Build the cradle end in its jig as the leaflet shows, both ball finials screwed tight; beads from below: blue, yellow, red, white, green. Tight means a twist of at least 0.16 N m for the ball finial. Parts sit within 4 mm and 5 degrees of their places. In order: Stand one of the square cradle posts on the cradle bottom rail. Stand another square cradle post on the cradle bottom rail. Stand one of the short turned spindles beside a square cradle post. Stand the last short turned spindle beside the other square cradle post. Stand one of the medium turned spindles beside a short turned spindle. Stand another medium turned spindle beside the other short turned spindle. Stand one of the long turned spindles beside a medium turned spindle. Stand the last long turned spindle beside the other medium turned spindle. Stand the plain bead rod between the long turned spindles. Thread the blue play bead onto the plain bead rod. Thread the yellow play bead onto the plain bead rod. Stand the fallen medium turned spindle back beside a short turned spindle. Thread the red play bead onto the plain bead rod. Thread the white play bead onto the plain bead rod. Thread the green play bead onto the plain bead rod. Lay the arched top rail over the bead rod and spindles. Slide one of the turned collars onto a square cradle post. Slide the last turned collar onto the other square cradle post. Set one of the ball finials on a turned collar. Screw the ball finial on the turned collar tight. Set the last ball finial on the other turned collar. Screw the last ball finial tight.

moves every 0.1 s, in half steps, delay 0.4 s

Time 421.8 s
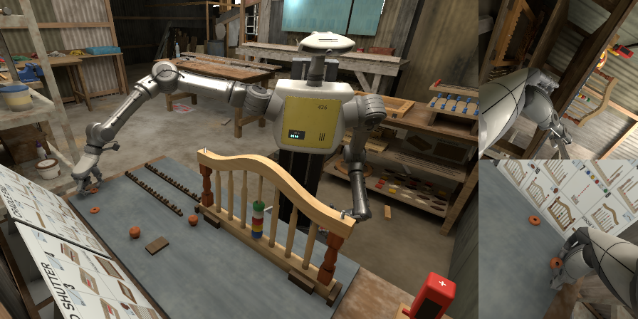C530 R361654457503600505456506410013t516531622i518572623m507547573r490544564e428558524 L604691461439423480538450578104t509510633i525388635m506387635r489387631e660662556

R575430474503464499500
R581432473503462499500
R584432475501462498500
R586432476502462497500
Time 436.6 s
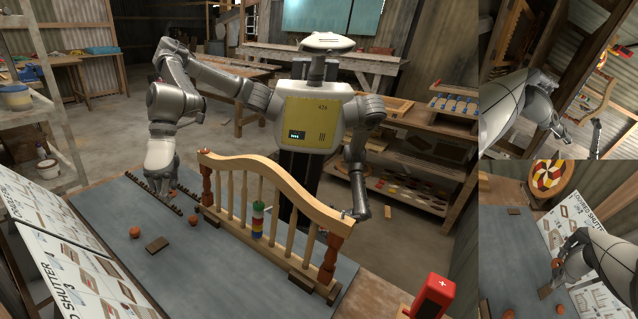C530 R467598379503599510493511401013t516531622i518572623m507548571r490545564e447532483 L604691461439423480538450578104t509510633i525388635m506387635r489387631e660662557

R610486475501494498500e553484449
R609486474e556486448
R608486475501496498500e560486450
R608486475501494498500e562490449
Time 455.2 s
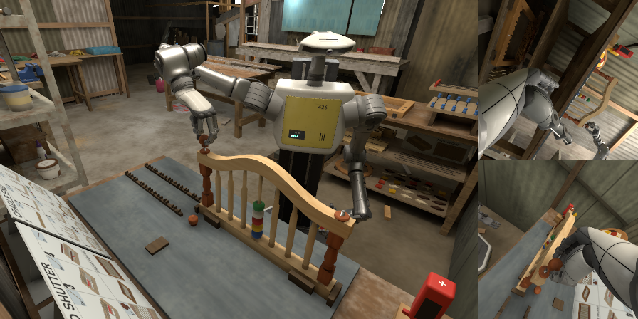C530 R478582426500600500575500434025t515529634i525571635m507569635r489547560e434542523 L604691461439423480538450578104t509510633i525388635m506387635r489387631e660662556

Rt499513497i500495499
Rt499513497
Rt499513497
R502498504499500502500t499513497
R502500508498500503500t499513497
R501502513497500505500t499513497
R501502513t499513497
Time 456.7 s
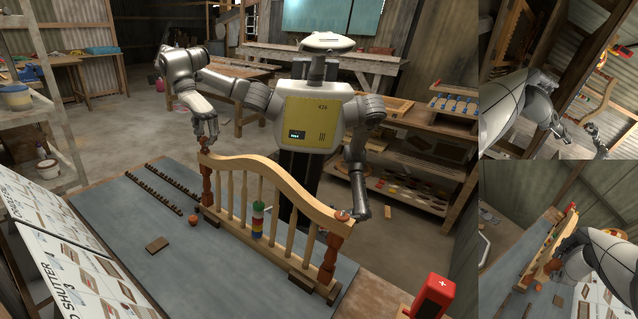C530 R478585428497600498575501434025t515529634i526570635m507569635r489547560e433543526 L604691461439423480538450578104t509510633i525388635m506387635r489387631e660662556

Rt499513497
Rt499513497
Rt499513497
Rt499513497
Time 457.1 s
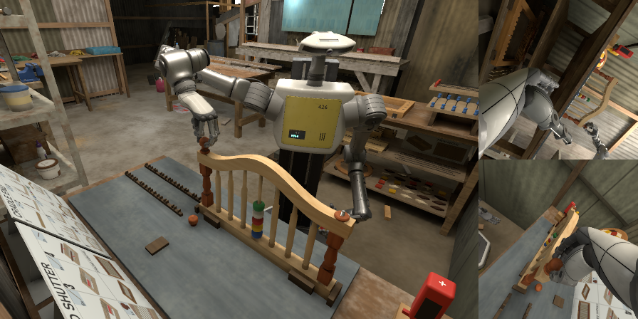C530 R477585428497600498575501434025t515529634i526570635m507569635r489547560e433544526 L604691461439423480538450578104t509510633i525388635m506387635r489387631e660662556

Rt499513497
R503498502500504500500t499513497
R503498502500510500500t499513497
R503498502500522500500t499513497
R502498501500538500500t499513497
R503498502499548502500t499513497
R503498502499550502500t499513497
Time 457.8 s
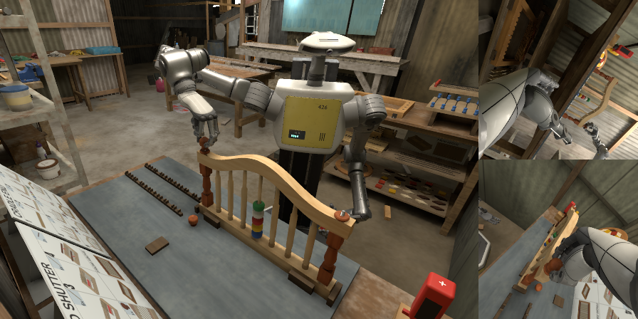C530 R478585428497600498574501432025t515529634i526570635m507569635r489547560e433544527 L604691461439423480538450578104t509510633i525388635m506387635r489387631e660662556

R503498502498544499500t499507498i499498499m500495498
R502498501498530499500t500501500i500499500m500499500
R502498501499518502500t500499500i500501500m500501500
hold
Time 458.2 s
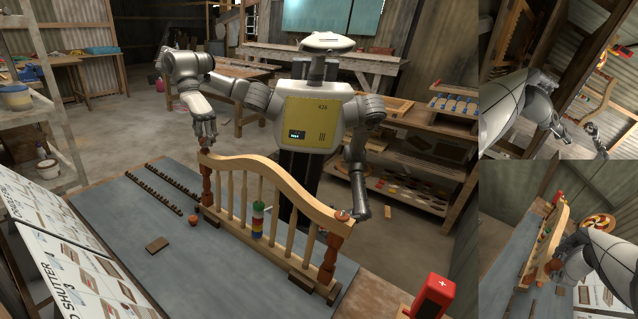C530 R477585428496600499551502414025t515529634i526570635m507569635r489547560e433545530 L604691461439423480538450578104t509510633i525388635m506387635r489387631e660662556

R503500502500502500500i500501500m500501500
Rt500499500i500501500m500501500
Rt499496500i500504500m500505500
Rt499495499i500506500m500508499r500498505
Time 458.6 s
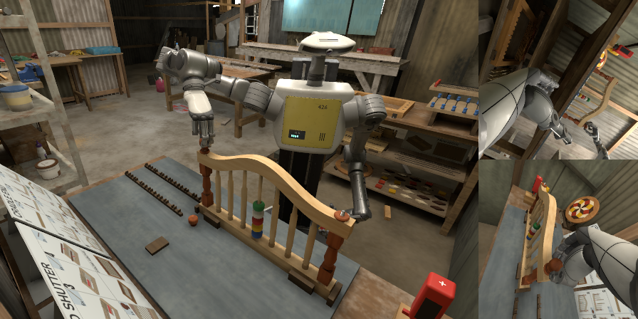C530 R477585428496600499532501405028t515527634i526571635m507571636r489547560e433546531 L604691461439423480538450578104t509510633i525388635m506387635r489387631e660662556

Rt500497500m500506500
Rr500499506
Rt500501500r500499506
Rr500499505
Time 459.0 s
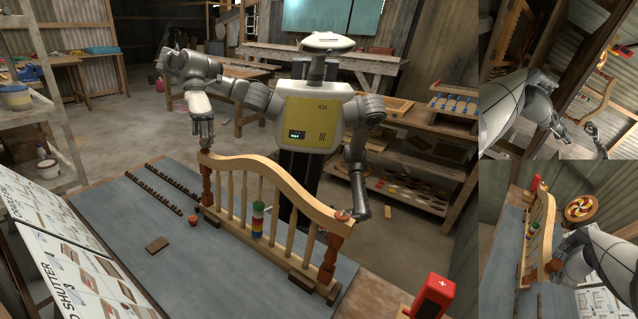C530 R477586428496600499532501405034t514524634i526574635m507574635r489547561e433546531 L604691461439423480538450578104t509510633i525388635m506387635r489387631e660662556

Ri499500500
hold
R502498501502498501500r500500501
R502498501503488502500
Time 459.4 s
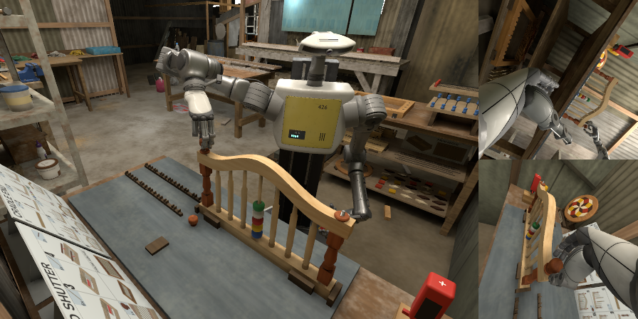C530 R477586428496600499532501405039t514523634i526578635m507579635r489544569e433546531 L604691461439423480538450578104t509510633i525388635m506387635r489387631e660662556

R504498500508472503500
R504498500516446508500
R506496499524420515500
R508496498526408519500e516460414
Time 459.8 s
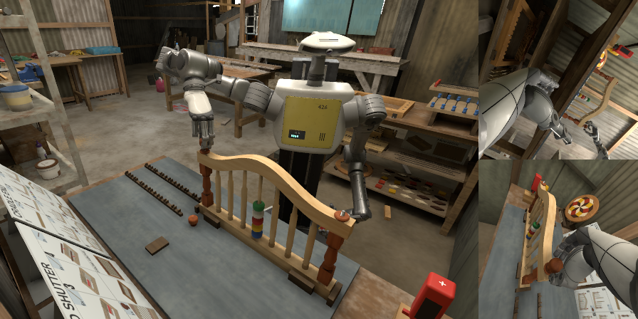C530 R477586428495600501535502407039t514523634i525578635m507579636r489544571e433545530 L604691461439423480538450578104t509510633i525388635m506387635r489387631e660662556

R510496499524404522500
R510496504514404523500
R507496507507404519500
R502496508504406512500e515486453
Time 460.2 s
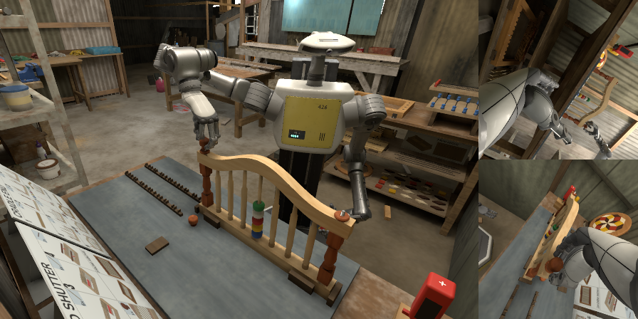C530 R477586429483598510577520439039t514523634i525578635m507579636r489544571e435540517 L604691461439423480538450578104t509510633i525388635m506387635r489387631e660662556

R500498507503406507500
R500498507501404503500
R499498506502404501500
R497498505502404501500e509498475
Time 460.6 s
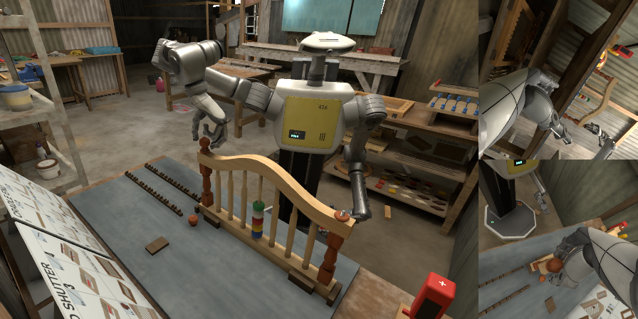C530 R478585429466594497594534506039t514523634i525578635m507579636r489544571e438536504 L604691461439423480538450578104t509510633i525388635m506387635r489387631e660662556

R497498505502404501500t500501500m500498500
R497498505501404503500t501504500i500496500m500495500
R496498502501408503500m500495500e502502485
R499498502501430503500t501504500i500496500m500494499
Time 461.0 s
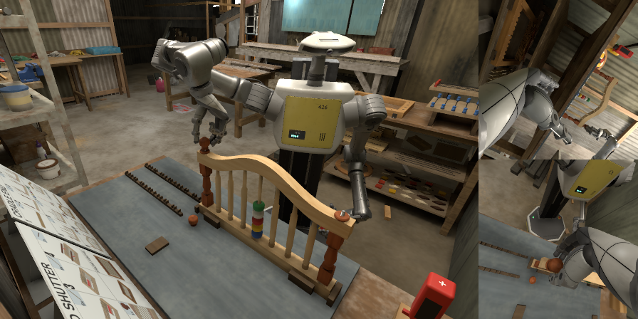C530 R477585429477594475566534567039t514523634i525578635m507579636r489544571e439536498 L604691461439423480538450578104t509510633i525388635m506387635r489387631e660662557

R501498503502456501500t500503500i500496500m500494499
R501498503500478500500t500500501i500496500m500495500
Rt500501500i500501500m499500500
Rt500506498i500500499m500499499r500500499
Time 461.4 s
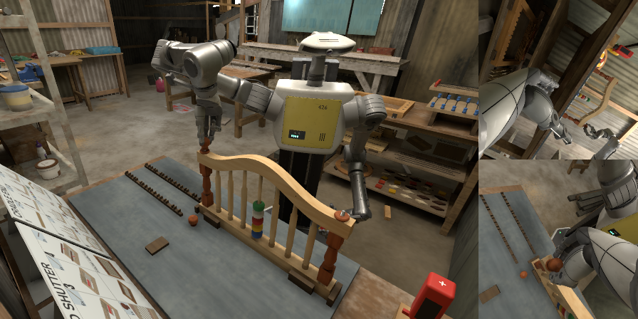C530 R477585429496594466511534593031t515527634i525574635m507573635r489544571e440536495 L604691461439423480538450578104t509510633i525388635m506387635r489387631e660662556

R502498501t501511497i500498499m500498498r500500497
Rt501511497i500495499m500495498
R502498501500502500500t500509498r500500497
R503498502500514500500t500509498i499495499r500500497
R503498502499534502500t500509498r500500497
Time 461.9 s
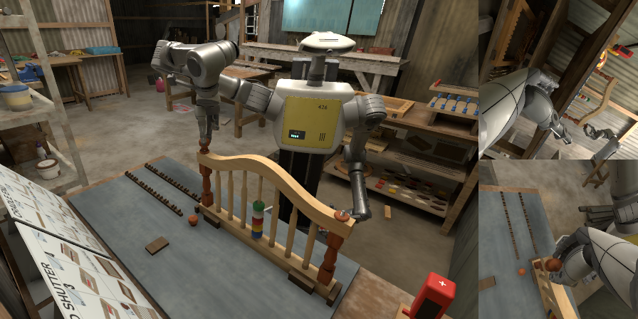C530 R477585429499594466502534594029t515528634i525574635m507572635r489544571e440537495 L604691461439423480538450578104t509510633i525388635m506387635r489387631e660662556

R504498500499566502500t500508499r500500497
R507498500500596500500t500506499i499497499m500497499r500501497e500492512
R508498498498610499500t500508498m500496499r500501497
R507500497498614499500t500509498i499496499r500501497
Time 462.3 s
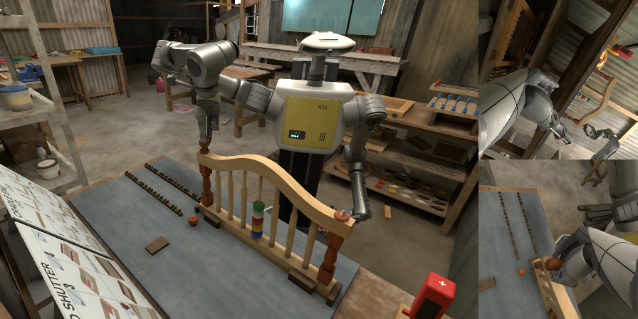C530 R477585429497594466509534594027t515529634i526573635m507571635r489544567e440537495 L604691461439423480538450578104t509510633i525388635m506387635r489387631e660662556

R507498497498614499500t500510498m500495499e495496530
R505498496498614499500t500510498r500501498
R503498495498616499500t500510498
R500498496498616499500t500510497r500501499e493498538
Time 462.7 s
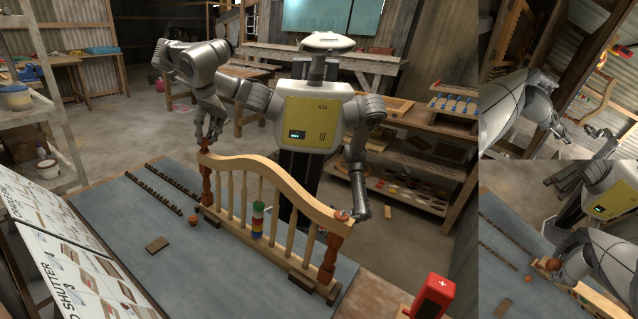C530 R478585429474594477569535564027t515529634i525573635m507571635r489545563e439536498 L604691461439423480538450578104t509510633i525388635m506387635r489387631e660662556

R499500497498614499500t500510497i500495499
R499500497497614501500t500510497m500495498
R498498496497614501500t500509498
R498498496497614501500t500510498
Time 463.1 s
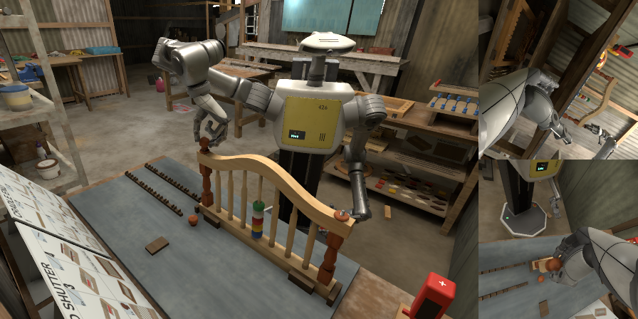C530 R478585428465594505593535488027t515529634i525573635m507571635r489546560e438535505 L604691461439423480538450578104t509510633i525388635m506387635r489387631e660662557

R496500500497614501500t500510498e500496523
R497498501497614501500t500510498
R496498502497614501500t500510498
R494500501499614502500t500510498
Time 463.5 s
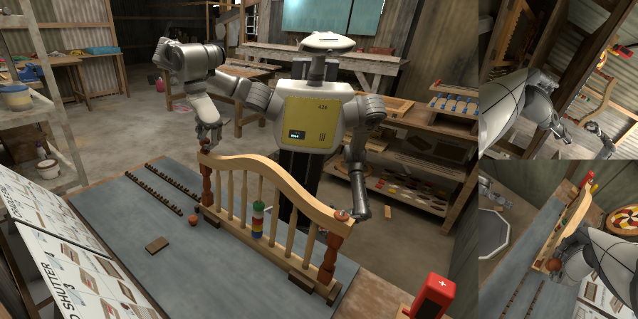C530 R478585428481594529551535422026t515529634i526572635m507571635r489546560e437536511 L604691461439423480538450578104t509510633i525388635m506387635r489387631e660662556

R495500504499614502500t500510498e509482489
R499500506499614502500t500510498
R500498507499614502500t500510498
R500498507502614501500t500510498e520474472
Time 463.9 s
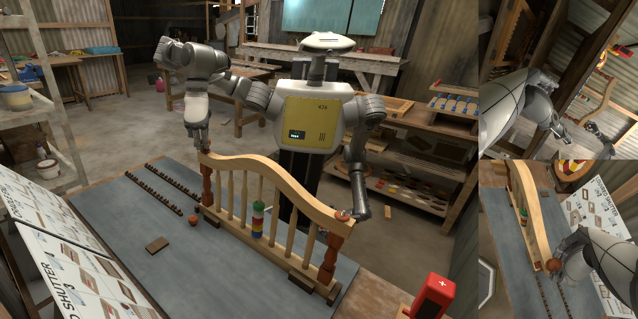C530 R477585428510594533473534410026t515529634i526572635m507571635r489546560e437535513 L604691461439423480538450578104t509510633i525388635m506387635r489387631e660662556

R500500507502614501500t500510498
R502498508501612503500t500508498i499497499m500497499
R502498508501586503500t500503500i500499500m500499500e519476477
R501500506502554501500t500499500i500501500m500501500
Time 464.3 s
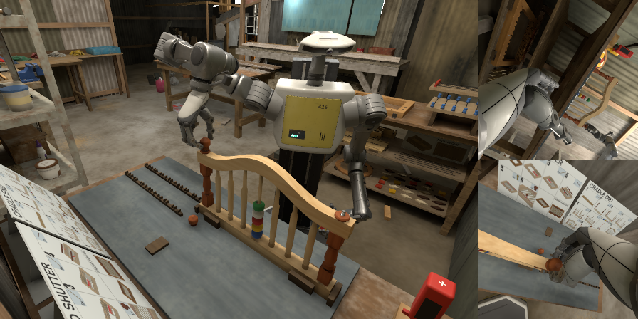C530 R477585428532594513414534462026t515529634i526572635m507571635r489546560e440530509 L604691461439423480538450578104t509510633i525388635m506387635r489387631e660662556

R502500504502526501500
Ri500501500m500501500
Rt500499500i500501500m500501500
Rt500498500i500503500m500503500
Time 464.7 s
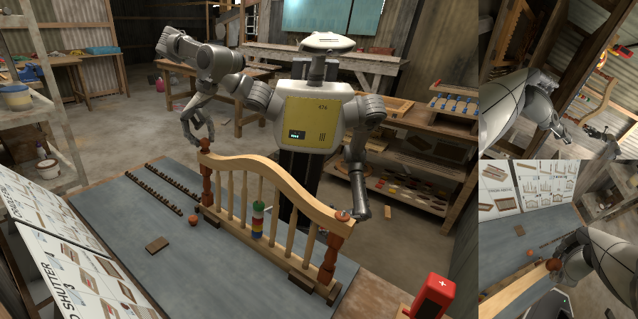C530 R477585428533594489410534528028t515528634i526572635m507571635r489546560e444526505 L604691461439423480538450578104t509510633i525388635m506387635r489387631e660662556

Rt499496500i500504500m500504500
Rt500497500i500502500
Ri500501500m500503500r500498504
R502498501500498500500i500501500r500497507
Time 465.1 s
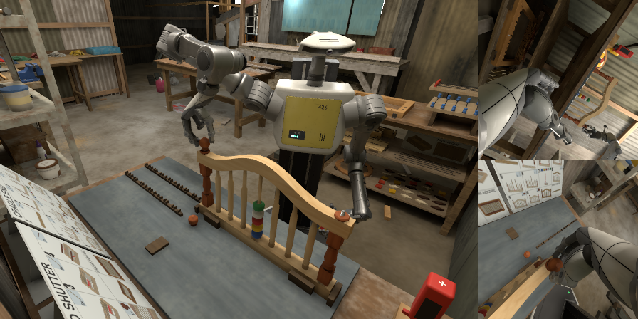C530 R477585428531594487412534534032t515526634i526574635m507573635r489546560e444525504 L604691461439423480538450578104t509510633i525388635m506387635r489387631e660662556

R502498501500486500500r500498508
R502496501500470500500r500499506
R501496498500440500500r500500504
R502498497500410500500e485518521
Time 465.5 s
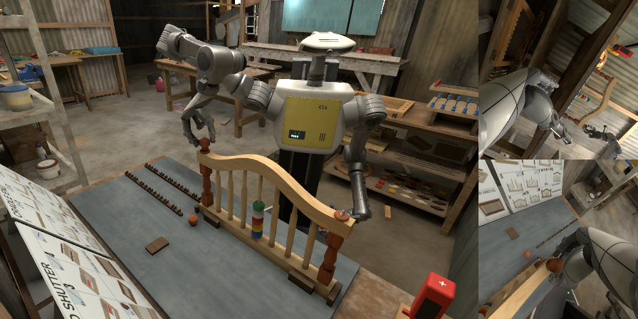C530 R477585428532594488412534534038t514523634i526577635m507577635r489544564e444525504 L604691461439423480538450578104t509510633i525388635m506387635r489387631e660662557

R502500497500396500500
R505498496500394500500r500500501
R507498497500394500500
R507498497498394499500e487520525
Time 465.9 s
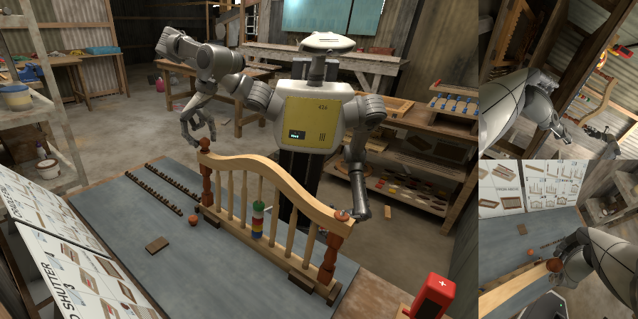C530 R477585428534594503406534493039t514523634i526578635m507578635r489543570e442528507 L604691461439423480538450578104t509510633i525388635m506387635r489387631e660662556

R506498499498394499500
R507498500498394499500
R509498501498396499500
R509498501500394500500e497504501
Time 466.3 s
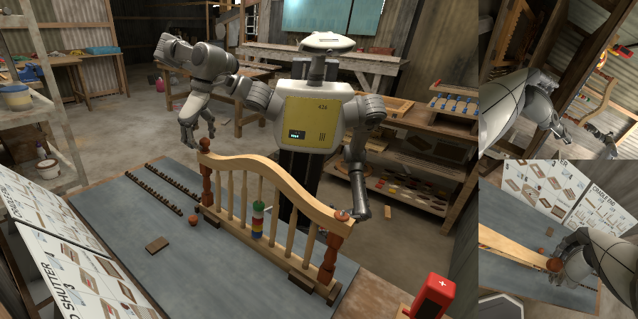C530 R477585428521594527440534428039t514523634i526578635m507578635r489543571e438533512 L604691461439423480538450578104t509510633i525388635m506387635r489387631e660662556

R508498503500394500500e500500496
R508498505501394498500e500500488
R508498505501394498500e502500482
R506498506501394498500e504498474
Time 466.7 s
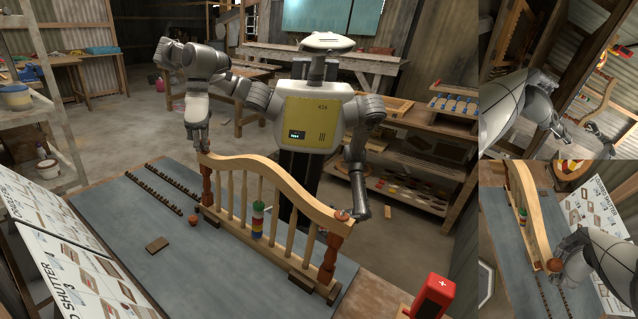C530 R477585428495594534511534407039t514523634i526578635m507578635r489543571e437535513 L604691461439423480538450578104t509510633i525388635m506387635r489387631e660662556

R506498506500394500500e505498473
R505498508500394500500
R504496509502394501500
R502498508502394501500
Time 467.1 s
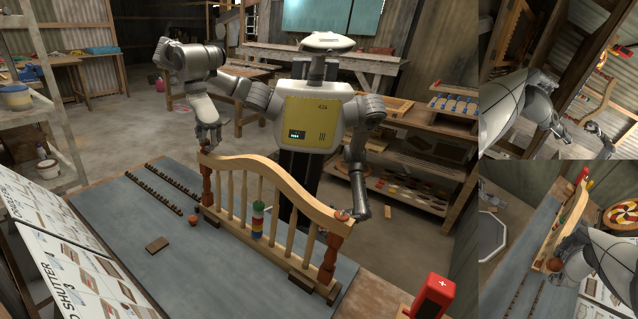C530 R478585428472594520575534444039t514523634i526578635m507578635r489543571e437535509 L604691461439423480538450578104t509510633i525388635m506387635r489387631e660662556

R500498507502396501500e510496466
R499498509502394501500t500501500m500499500
R497498508502394501500t501505500i499496500m500496500
R497500505503398502500m500496500e507500474
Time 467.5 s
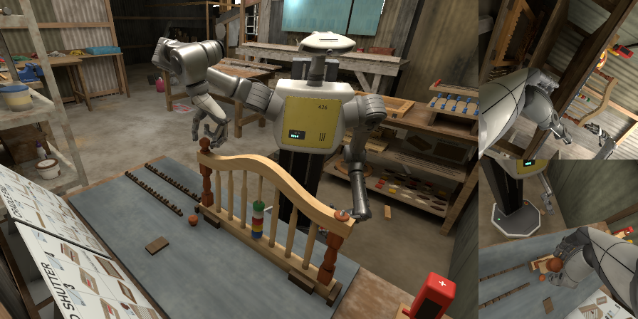C530 R478585429466594493593535515039t514523634i526578635m507578635r489543571e438536503 L604691461439423480538450578104t509510633i525388635m506387635r489387631e660662556

R498498503503422502500t501504500m500495500
R501496503501450503500t501504500i500497500m500499500
R501498503499476502500t500499500i500497500m500501500
Rt500501500i500501500m500499500
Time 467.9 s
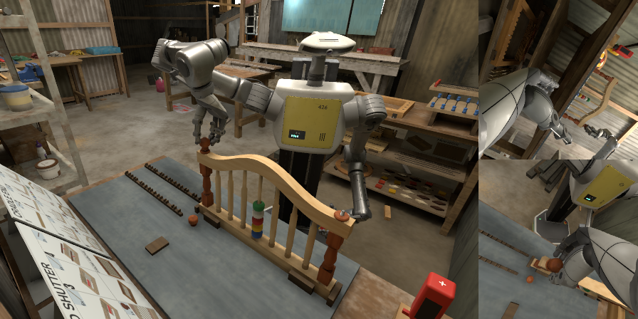C530 R477585429481594471554534577032t515527634i525575635m507575635r489543571e439536497 L604691461439423480538450578104t509510633i525388635m506387635r489387631e660662556

R502498501502500501500t500505499i500499500m500497499r500500499
R502498501502500501500t501509498i500498499m500495499r500500497
Rt500506499i500498500m500497499
R502498501500502500500t500506499i500498500m500496499r500500497
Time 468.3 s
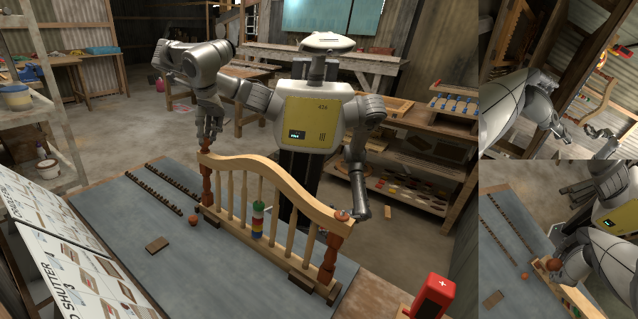C530 R477585429488594468534535587031t515527634i525573635m507574635r489543571e440536496 L604691461439423480538450578104t509510633i525388635m506387635r489387631e660662556

R502498501500514500500t500506499r500500497
R503500502500532500500t500507498i499496499m500495498r500500497
R504500500497564501500t500507498m500495499r500500497
R506498499497594501500t500508498r500501497e497494520
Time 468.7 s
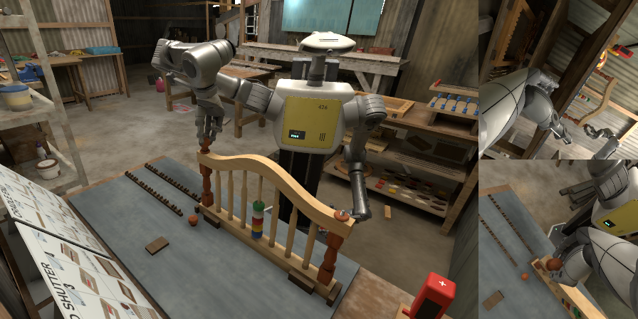C530 R477585429487594468535534587028t515529634i526574635m507573635r489543568e440536496 L604691461439423480538450578104t509510633i525388635m506387635r489387631e660662556

R507498497500608500500t501510498m499495499r500501497
R505498496501610498500t501511497i500496499m499494498r500501497
R503500495498610499500t501511498r500501498e493498533
R502500497497610501500t500511498
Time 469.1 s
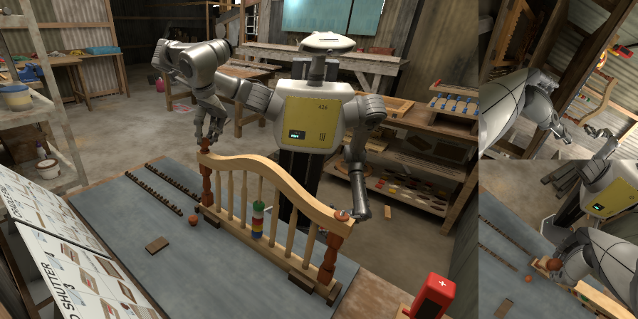C530 R478585429474594477570535563028t515529634i525573635m507572635r489544564e439535498 L604691461439423480538450578104t509510633i525388635m506387635r489387631e660662556

R502498497498610499500t500511498i499496499r500501499
R499500494498610499500t500511497r499501499
R498500496497610501500t500510497e495500535
R497500498497612501500t500510497
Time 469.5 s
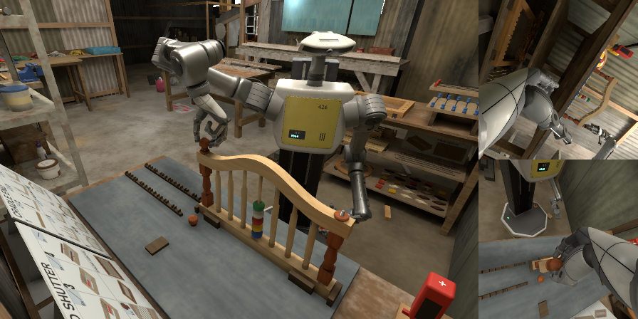C530 R478585428465594504593535491026t515530634i526572635m506572635r489545561e438535504 L604691461439423480538450578104t509510633i525388635m506387635r489387631e660662556

R497500498497610501500t500510497
R496498500497610501500t500511498
R494498501497610501500t500511498e502494515
R496500502497610501500t500510498
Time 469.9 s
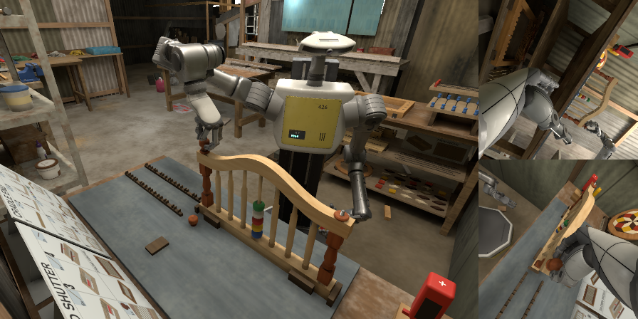C530 R478585428479594528555535425026t515530634i525572635m506572635r488546560e437535511 L604691461439423480538450578104t509510633i525388635m506387635r489387631e660662556

R498500503499610502500t500510497
R495500504500610500500t500510497
R497500505500610500500t500510497e512480484
R497498508500610500500t499510498
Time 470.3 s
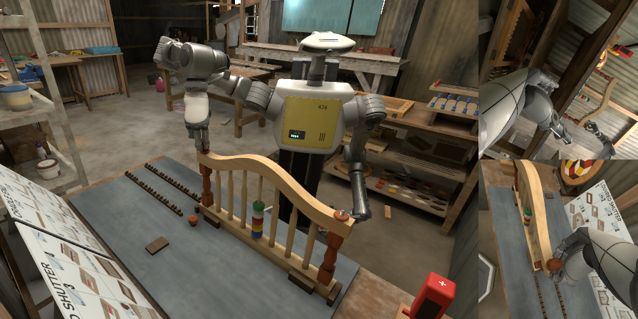C530 R477585428507594533481534408026t515530634i525572635m506572635r488546560e437535514 L604691461439423480538450578104t509510633i525388635m506387635r489387631e660662556

R500498507501610503500t499511498
R502498508501610503500t499511498e521470471
R502498508500610500500t499511497
R502500508500606500500t499508498m500495499
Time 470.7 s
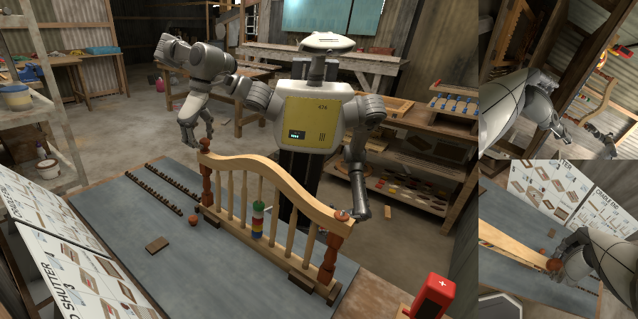C530 R477585428530594517419535453026t515530634i525572635m506572635r488546560e439531511 L604691461439423480538450578104t509510633i525388635m506387635r489387631e660662556

R503500507502582501500t500503500i500499500m500498500
R504498505502552501500t500499500i500501500m500501500e517480485
R505498503503526499500
R503500502i500501500m500501500
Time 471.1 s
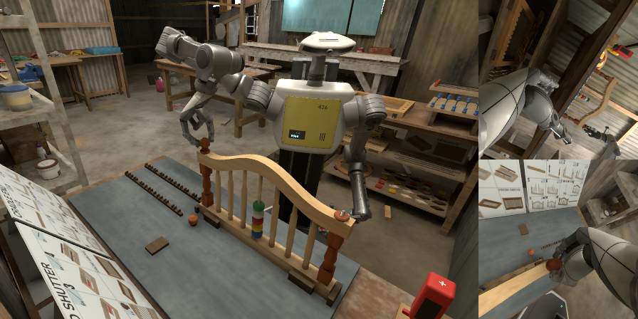C530 R477585428533594489410535527026t515530634i525572635m506572635r488546560e443526505 L604691461439423480538450578104t509510633i525388635m506387635r489387631e660662556

Rt500499500i500501500m500501500
Rt500498500i500503500m500503500
Rt499496500i500504500m500504500
hold
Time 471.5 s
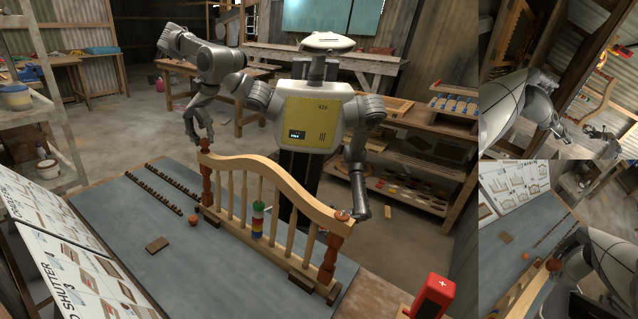C530 R477585429529594482420534549029t515528634i526573635m506573635r488546560e445524503 L604691461439423480538450578104t509510633i525388635m506387635r489387631e660662556

Ri500501500r500498504
R502498501500486500500m500501500r501497507
R502498501500468500500r501497507
R501498498500440500500i500501500r500499506
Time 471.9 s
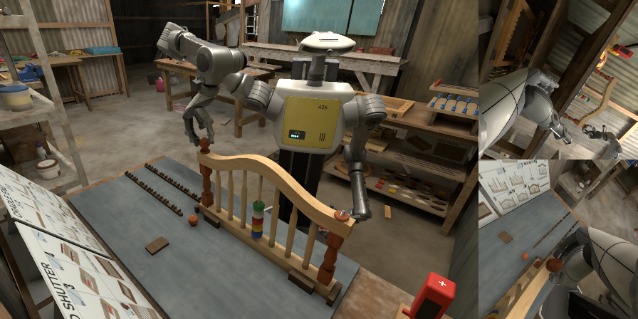C530 R477585429529594483420534549037t514524634i526577635m506577635r488546560e445524503 L604691461439423480538450578104t509510633i525388635m506387635r489387631e660662556

R500498496500412500500r500500504
R501498494498398499500
R502498497498394499500e482522529
R504498498499394502500
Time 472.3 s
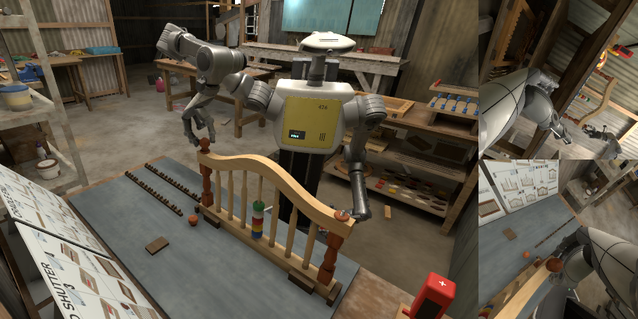C530 R477585428533594491410534527038t514524634i526578635m506578635r489543568e444525504 L604691461439423480538450578104t509510633i525388635m506387635r489387631e660662556

R507496497497394501500r500500501
R508498498498394499500
R507498500501394498500
R507498500500394500500e494510513
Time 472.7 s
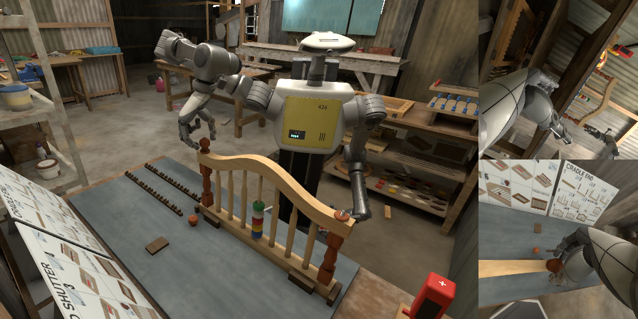C530 R477585428529594517418534455039t514524634i526578635m506578635r489543571e440530510 L604691461439423480538450578104t509510633i525388635m506387635r489387631e660662556

R509498501498394499500
R511498502499394497500
R508498503501394498500
R507498504500394500500
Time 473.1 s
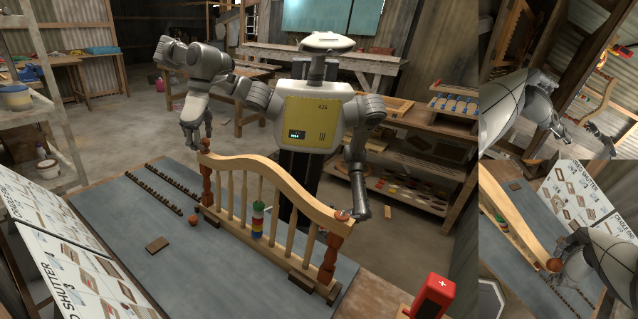C530 R477585428508594534476534409039t514524634i526578635m506578635r489543572e437534513 L604691461439423480538450578104t509510633i525388635m506387635r489387631e660662556

R508498505500394500500e503496483
R507498507501396498500e507492478
R505496508501396498500e506496471
R503498507500394500500e506498468
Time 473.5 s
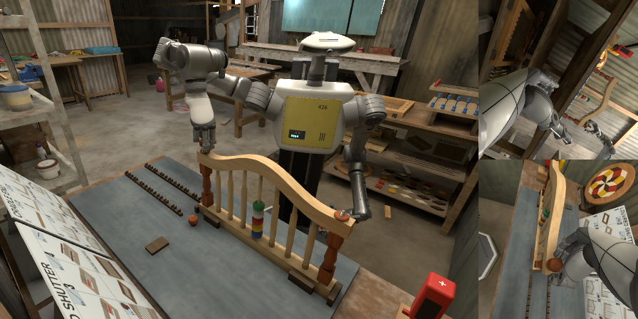C530 R478585428481594529549535420039t514524634i526578635m506578635r489543572e437536511 L604691461439423480538450578104t509510633i525388635m506387635r489387631e660662556

R503498507502394501500
R502498508502394501500
R499498509502394501500t500501500m500498500
R499498509502394501500t501505500i500496500m500495500e509498470
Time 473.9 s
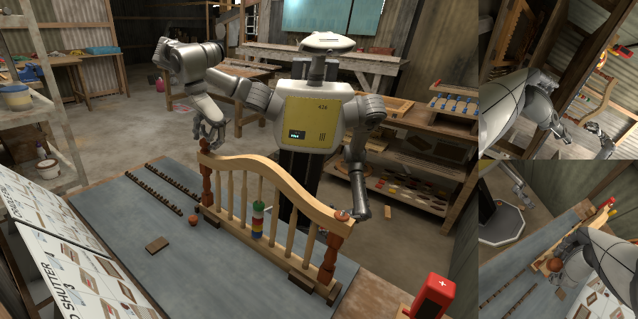C530 R478585428466594506592534480039t514524634i526578635m506578635r489543572e438535506 L604691461439423480538450578104t509510633i525388635m506387635r489387631e660662556

R499498506502398501500e510496473
R500498504502422501500t501504500i500496500m500495500
R498498503502450501500t501504500i500496500m501500500
R499498502501476503500t500499500
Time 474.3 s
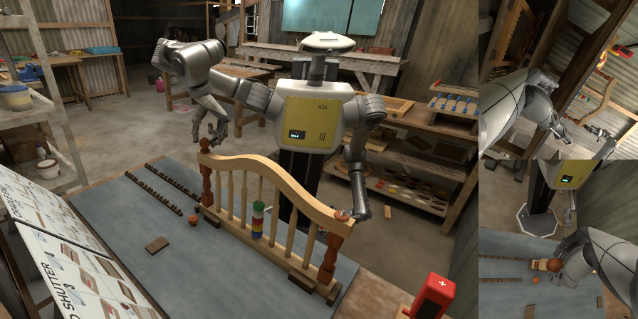C530 R477585429472594480578535553036t514525634i526577635m506576635r489543572e439535500 L604691461439423480538450578104t509510633i525388635m506387635r489387631e660662556

R501498503501492503500t500501499i500501500m500498499
Rt500506499i499499500m500495499r500500499
Rt501507499r500500497
R502498501500504500500t500505499m500497499
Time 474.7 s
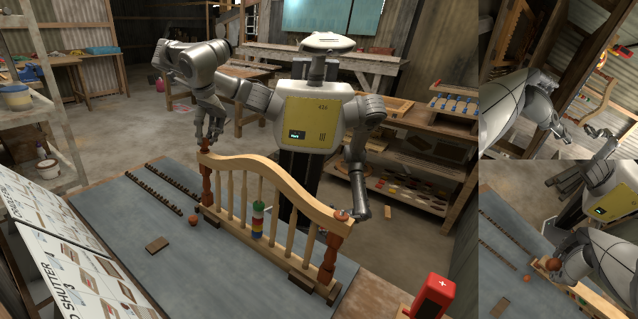C530 R477585429482594470549535580030t515528634i526573635m507574636r489543572e440536497 L604691461439423480538450578104t509510633i525388635m506387635r489387631e660662557

R503500499500514500500t500506499m500496499r500500497
R504500500500530500500t500507498i500498499r500500497
R504498500500562500500t500507498r500500497
R504500498498590499500t500509498i500497499m499495498r500500497e496494521
